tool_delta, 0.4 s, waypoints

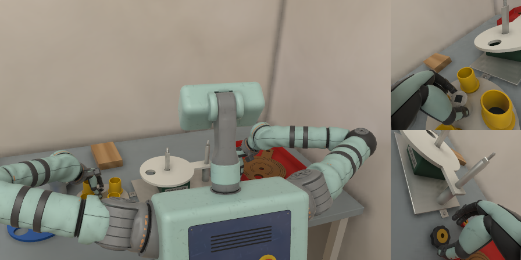R 166 762 1178, 0 100 0, -78 0 63, 51, tips 13 8 105, 20 71 105, 5 72 105. L -262 755 1022, 37 93 3, 7 1 -100, 13, tips 12 -22 104, 13 -59 105, 5 -37 55. Base. Camera 812, 2 45 89, 100 -5 0

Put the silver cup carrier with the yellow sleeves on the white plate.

R500500500500500500499t500500500i500501500m500500500 L501500497500500500487t506461479i507541477m500499498 B500500500
